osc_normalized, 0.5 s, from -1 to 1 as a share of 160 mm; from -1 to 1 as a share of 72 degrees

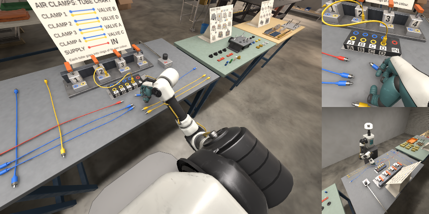R 460 -223 25, -2 45 -89, 97 -20 -12, 13, tips 17 27 106, 17 67 108, 7 43 74, -10 40 66, -21 39 60. Base. Camera 101 -49 504, 43 -38 -82, -59 -80 6

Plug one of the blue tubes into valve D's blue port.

[0.063, -0.185, 0.022, -0.005, -0.067, -0.335, 0.73, 0.000, 0.000, 0.000, 0.000, 0.000, 0.000, 0.000, 0.000, 0.000, 0.000, 0.000, 0.000, 0.000, 0.000, 0.000, 0.000, 0.000, 0.000]
